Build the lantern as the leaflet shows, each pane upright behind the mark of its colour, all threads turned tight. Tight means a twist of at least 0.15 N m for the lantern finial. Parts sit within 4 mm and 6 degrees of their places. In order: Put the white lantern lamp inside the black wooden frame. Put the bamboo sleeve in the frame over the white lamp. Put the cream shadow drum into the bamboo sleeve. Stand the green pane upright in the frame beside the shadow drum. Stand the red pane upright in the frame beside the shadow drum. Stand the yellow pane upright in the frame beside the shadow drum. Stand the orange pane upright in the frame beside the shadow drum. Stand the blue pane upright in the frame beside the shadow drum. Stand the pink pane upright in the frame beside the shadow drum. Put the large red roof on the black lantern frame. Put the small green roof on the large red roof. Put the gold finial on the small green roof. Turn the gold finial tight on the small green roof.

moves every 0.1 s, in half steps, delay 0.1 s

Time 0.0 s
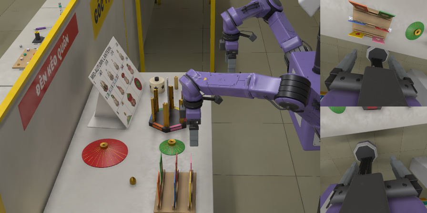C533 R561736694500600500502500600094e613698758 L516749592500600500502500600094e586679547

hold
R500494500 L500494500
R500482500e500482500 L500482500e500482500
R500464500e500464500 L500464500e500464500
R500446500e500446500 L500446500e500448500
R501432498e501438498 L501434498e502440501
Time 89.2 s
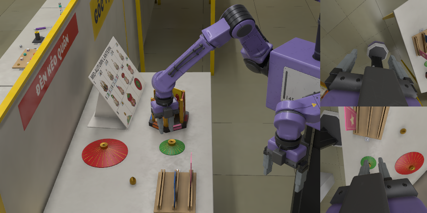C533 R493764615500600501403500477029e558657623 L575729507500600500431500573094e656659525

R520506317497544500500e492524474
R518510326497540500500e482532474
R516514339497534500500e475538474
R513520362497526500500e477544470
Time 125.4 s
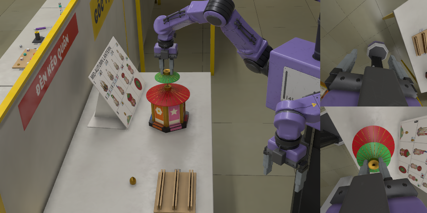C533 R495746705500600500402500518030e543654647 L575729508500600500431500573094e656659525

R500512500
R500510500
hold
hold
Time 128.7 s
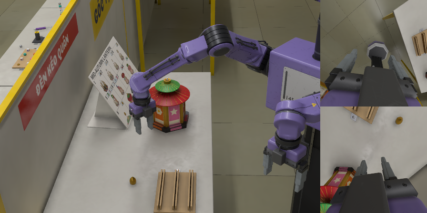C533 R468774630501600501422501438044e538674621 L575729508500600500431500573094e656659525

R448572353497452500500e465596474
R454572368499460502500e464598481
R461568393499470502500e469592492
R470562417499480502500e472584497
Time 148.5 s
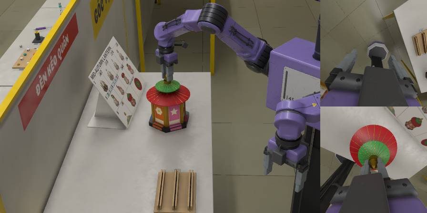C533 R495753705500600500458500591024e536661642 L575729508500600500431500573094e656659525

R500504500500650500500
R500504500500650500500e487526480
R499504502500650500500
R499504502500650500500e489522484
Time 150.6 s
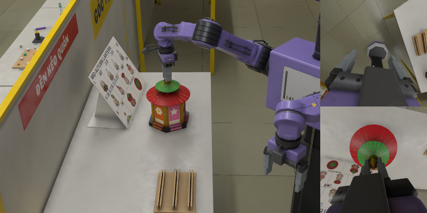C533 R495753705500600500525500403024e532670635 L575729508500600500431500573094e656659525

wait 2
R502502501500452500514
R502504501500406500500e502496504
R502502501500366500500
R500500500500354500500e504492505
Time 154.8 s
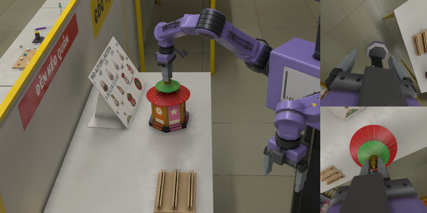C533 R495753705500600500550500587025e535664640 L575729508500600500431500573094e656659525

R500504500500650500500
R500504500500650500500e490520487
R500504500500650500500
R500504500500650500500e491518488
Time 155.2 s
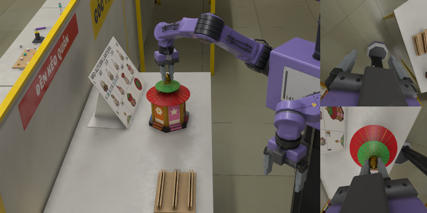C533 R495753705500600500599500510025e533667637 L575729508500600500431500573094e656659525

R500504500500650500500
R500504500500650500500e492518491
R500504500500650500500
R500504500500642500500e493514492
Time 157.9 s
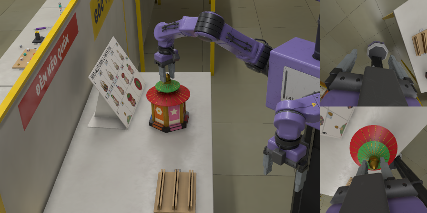C533 R495753705500600500572500570039e534665639 L575729508500600500431500573094e656659525

R500500500500350500500e509482514
R500498500500350500500
R500500500500350500500e511480518
R500500500500350500500
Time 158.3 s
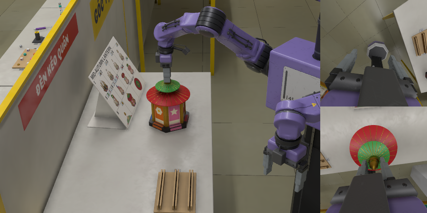C533 R495753705500600500485500599039e536660643 L575729508500600500431500573094e656659525

R500500500500350500500e515478524
R500498500500350500500
R500500500500352500500e518474529
R502500501500352500500
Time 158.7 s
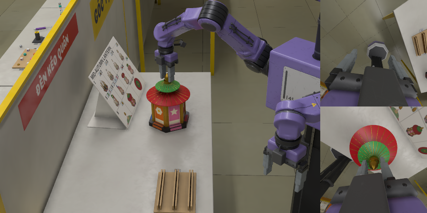C533 R495753705500600500416500554039e539656648 L575729508500600500431500573094e656659525

R500500500500352500500e521474536
R501500498500350500500
R501498498500366500500e522476537
R500500500499444502500
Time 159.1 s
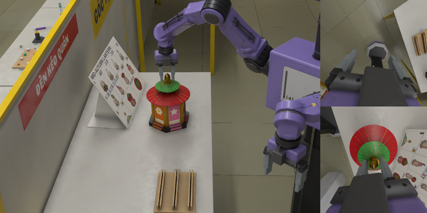C533 R495753705501600500401501484039e542653652 L575729508500600500431500573094e656659525

R500500500500534500462e492508484
R500500500500606500500
R500500500500638500500e476528455
R500500500500648500500
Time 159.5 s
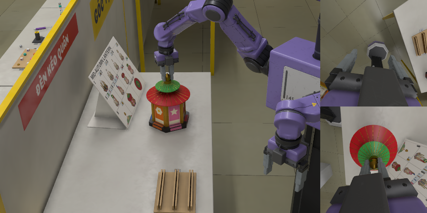C533 R495753705500600500401500488025e541654651 L575729508500600500431500573094e656659525

R500502500501650498500e477532458
R500502500501650498500
R500504500501650498500e479532464
R500504500501650498500
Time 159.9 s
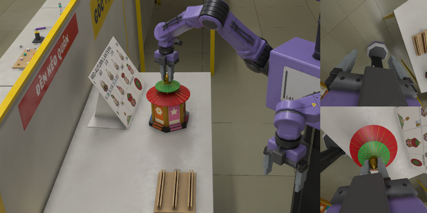C533 R495753705500600500425500566025e538658645 L575729508500600500431500573094e656659525

R500504500501650498500e482528471
R500504500501650498500
R500504500500650500500e484526478
R500504500500650500500
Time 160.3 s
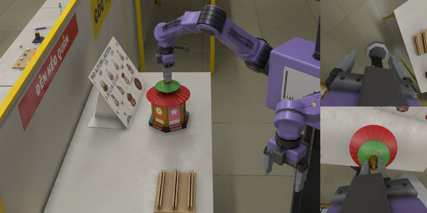C533 R495753705500600500500500600025e535662641 L575729508500600500431500573094e656659525

R500504500500650500500e486524482
R499504502500648500500
R499504502500650500500e488522486
R499504502500650500500
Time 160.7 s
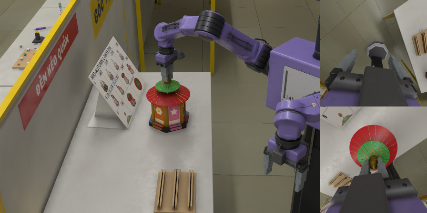C533 R495753705500600500574500567025e534665639 L575729508500600500431500573094e656659525

R499504502500650500500e491520488
R500504500500650500500
R500504500500650500500e493518490
R500504500500650500500
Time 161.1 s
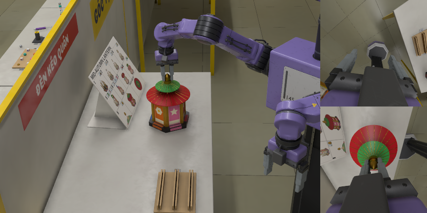C533 R495753705500600500599500489025e533668637 L575729508500600500431500573094e656659525

R500504500500650500500e492516491
R500504500500650500500
R500504500500642500500e493514492
R500504500500602500500
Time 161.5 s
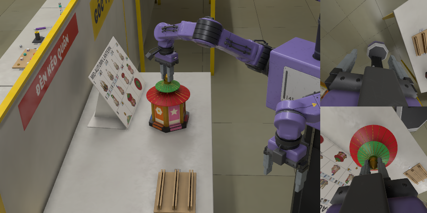C533 R495753705500600500558500418025e532670635 L575729508500600500431500573094e656659525

R500504500500556500500
hold
R500504500500506500500
hold
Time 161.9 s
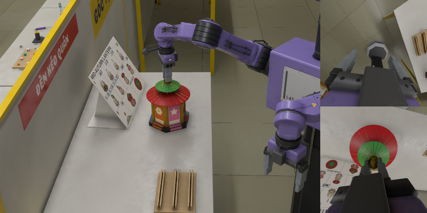C533 R495753705500600500527500404025e532671635 L575729508500600500431500573094e656659525

hold
hold
R500500500500500500500
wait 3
R500502500500452500513
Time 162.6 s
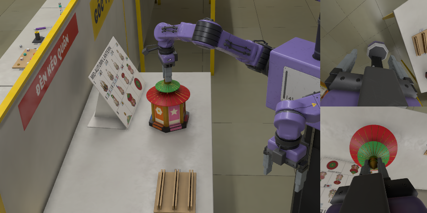C533 R495753705500600500525500403025e532671635 L575729508500600500431500573094e656659525

R500504500500406500500e499498504
R500504500500368500500
R500500500500356500500e504492505
R500498500500352500500
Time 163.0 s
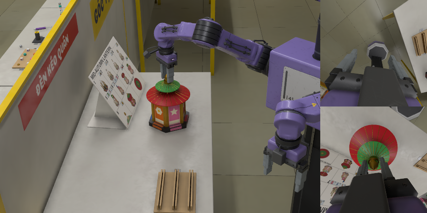C533 R495754705500600500561500420038e532670636 L575729508500600500431500573094e656659525

R502496501500352500500e505488506
R502496501500352500500
R502498501500352500500e506488509
R500500500500352500500
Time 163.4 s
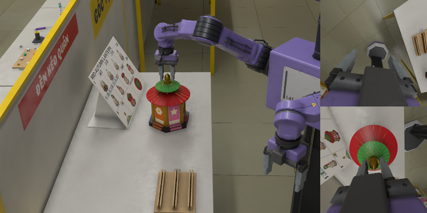C533 R495753705500600500600500501038e533667637 L575729508500600500431500573094e656659525

R500500500500352500500e507488510
R500500500500352500500
R500500500500352500500e506486512
R500500500500352500500
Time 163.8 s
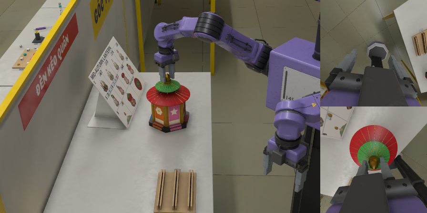C533 R495753705500600500566500575038e535664639 L575729508500600500431500573094e656659525

R500500500500352500500e509482514
R500500500500352500500
R500500500500368500500e511482516
R500498500500444500500
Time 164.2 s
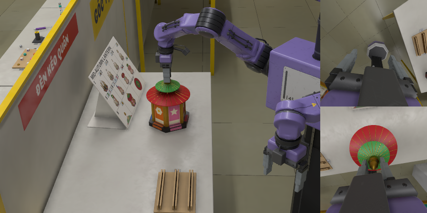C533 R495754705500600500489500599038e536661643 L575729508500600500431500573094e656659525

R500498500500534500462e496508492
R500500500500604500500
R500500500500636500500e488522479
R500502500500646500500
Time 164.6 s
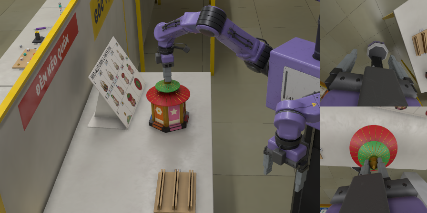C533 R495753705500600500503500600025e535663641 L575729508500600500431500573094e656659525

R500502500500648500500e487522480
R500504500500648500500
R500504500500640500500e488520486
R500504500500600500500
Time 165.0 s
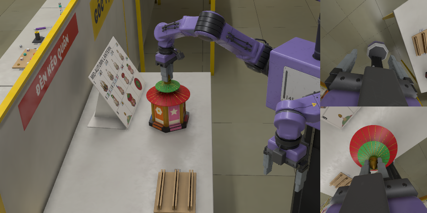C533 R495753705500600500576500566025e534666638 L575729508500600500431500573094e656659525

R500504500500556500500
hold
hold
hold
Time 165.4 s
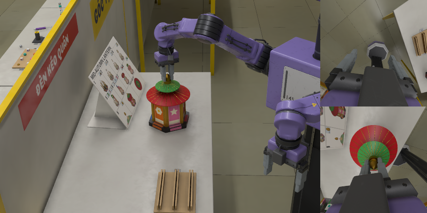C533 R495753705500600500593500536025e533667638 L575729508500600500431500573094e656659525

hold
R500504500500514500500
R500504500500530500500
R500504500500542500500
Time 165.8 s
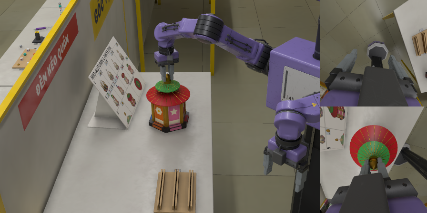C533 R495753705500600500594500533025e533667638 L575729508500600500431500573094e656659525

R500504500498548499500e495508496
R500504500498550499500
R500504500498548499500
R500504500500540500500
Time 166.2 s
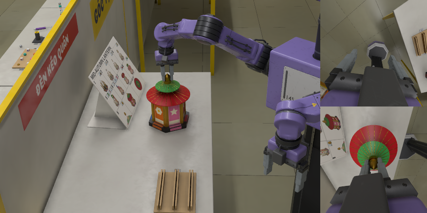C533 R495753705500600500600500503025e533668637 L575729508500600500431500573094e656659525

R500504500500528500500
R500500500500490500500
hold
hold
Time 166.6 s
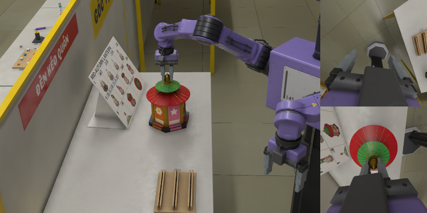C533 R495753705500600500600500499024e533667637 L575729508500600500431500573094e656659525

hold
hold
R500502500500508500500
R500502500500516500500
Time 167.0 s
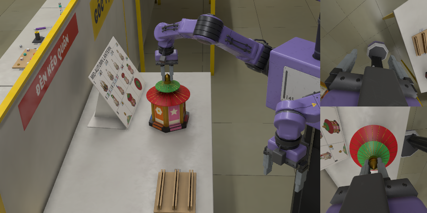C533 R495753705500600500600500501024e533667637 L575729508500600500431500573094e656659525

R500504500500522500500e495508496
R500504500500522500500
R500504500500516500500
hold
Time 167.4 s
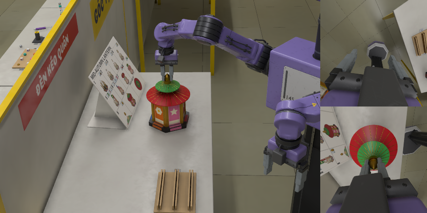C533 R495754705500600500600500491024e533668637 L575729508500600500431500573094e656659525

hold
hold
R499506502501512498500
R499506502501520498500
R500508500501524498500
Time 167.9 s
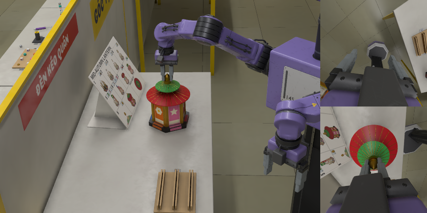C533 R495754705500600500599500487024e532668637 L575729508500600500431500573094e656659525

R500508500500522500500
hold
hold
hold
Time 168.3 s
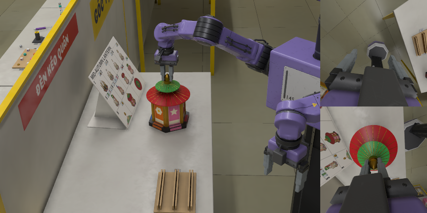C533 R495754705500600500597500477024e533668637 L575729508500600500431500573094e656659525

R500508500498504499500
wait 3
R499502502500500500500
hold
hold
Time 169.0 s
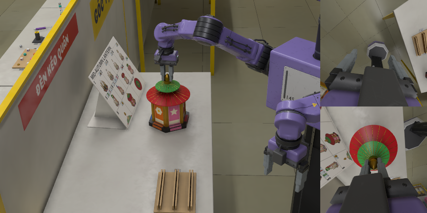C533 R495754705500600500597500476024e533668637 L575729508500600500431500573094e656659525

hold
R499500502
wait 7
R500500500500500500516
hold
hold
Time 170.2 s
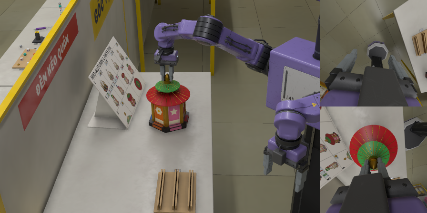C533 R495754705500600500597500476038e533668637 L575729508500600500431500573094e656659525

hold
R500498500
R500484500
R502468501500502500506
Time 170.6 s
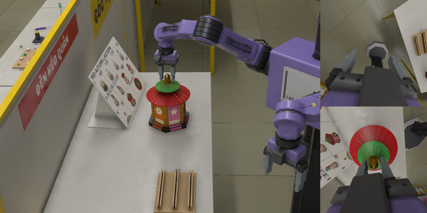C533 R495753705500600500597500476040e533668637 L575729508500600500431500573094e656659525

R508442506
R519424512498502499531e526472499
R545424526e526470502
R573438543500500500519
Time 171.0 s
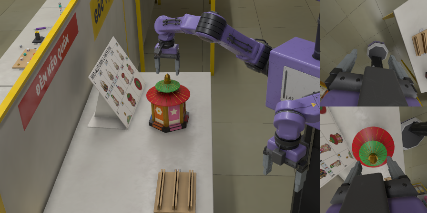C533 R497743707500600500597500475077e536664637 L575729508500600500431500573094e656659525

R595460554
R601478559
R593490553e504486521
R579496545
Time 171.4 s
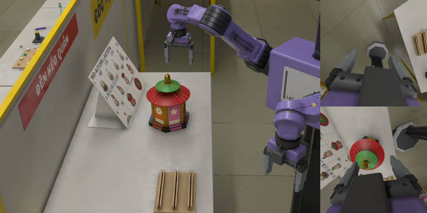C533 R513737716499600500597501475094e540659640 L575729508500600500431500573094e656659525

R558498533
R540498523
R525500514
hold
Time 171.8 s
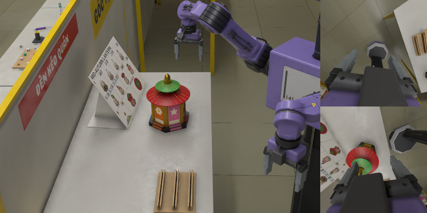C533 R521737720500600500597500475094e539658642 L575729508500600500431500573094e656659525

hold
hold
hold
hold
